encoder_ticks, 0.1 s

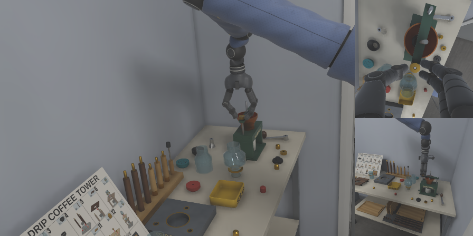R joints 120 20 104 104 59 21 -25, 423 -848 989, -1 0 -100, -98 20 1, 27, tips 0 -25 177, 15 25 178, -15 24 179. Torso joints 685. Base. Camera 506 687 1620, 11 -92 -37, -99 -6 -13
3408,2277,3229,3234,2721,2286,1761,27,0,-25,177,15,25,178,-15,24,179,685,0,0,2048

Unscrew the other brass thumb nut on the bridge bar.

3440,2284,3254,3237,2670,2305,2036,29,0,-25,177,15,26,178,-15,26,179,684,0,0,2048
